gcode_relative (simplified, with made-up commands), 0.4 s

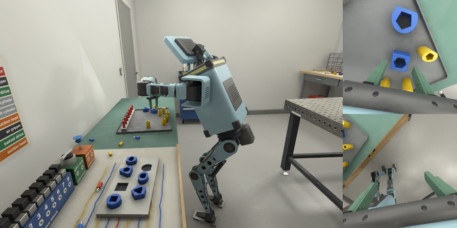R 307 -303 331, 0 0 -100, 0 -100 0, 110. L 528 9 66, -1 0 -100, -20 -98 0, 58. Base. Camera -381 1263 528, 48 -81 -33, -87 -49 -4

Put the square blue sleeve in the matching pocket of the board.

T2 G91 G1 X0.3 Y0.9 Z-27.8
